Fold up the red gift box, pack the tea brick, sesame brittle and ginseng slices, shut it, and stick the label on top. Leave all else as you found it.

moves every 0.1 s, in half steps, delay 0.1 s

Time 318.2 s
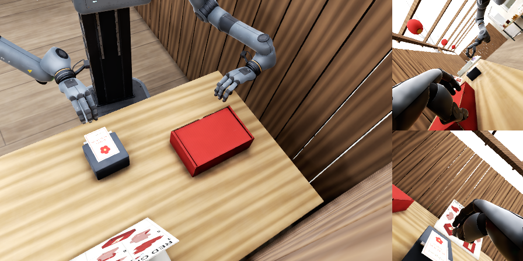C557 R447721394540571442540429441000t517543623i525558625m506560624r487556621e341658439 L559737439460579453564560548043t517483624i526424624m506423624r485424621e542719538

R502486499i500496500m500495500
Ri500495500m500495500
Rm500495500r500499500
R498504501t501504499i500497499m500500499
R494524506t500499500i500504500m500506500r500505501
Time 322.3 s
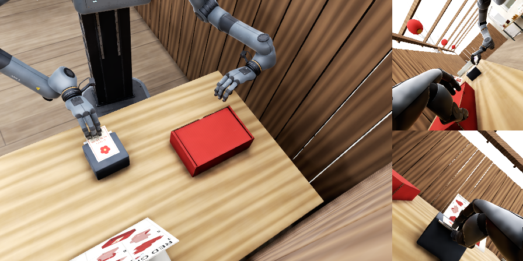C557 R449743390540570441539429442001t517536623i524553625m506555624r487551622e347677435 L559737439460579453564560548043t517483624i526424624m506423624r485424621e542719538

R500504500494500496500t501508498i499493498m500499499
R500502500489500493500t501509497i499492497
R499500498486500490500t501510497m500498499r500497498
R499500498486500490500
R499498498491500492500t501511497i499492497r500497498
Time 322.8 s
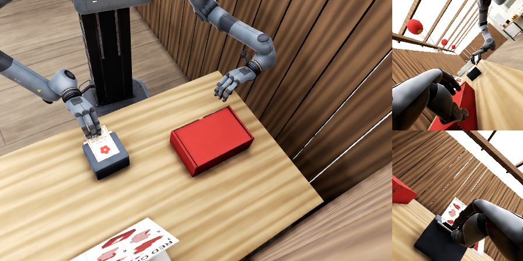C557 R450742390544562435535422448000t517538622i524552625m506553623r487550621e348679436 L559737439460579453564560548043t517483624i526424624m506423624r485424621e542719538

R499498498494500496500i499491497m500499500
Rt502512496i499491496m500498499
Rt502513496i499489496m500497499
Rt502514495
R500500500t502515495i499488495m500497499
Rt502516494i499487495m500497499r500496498
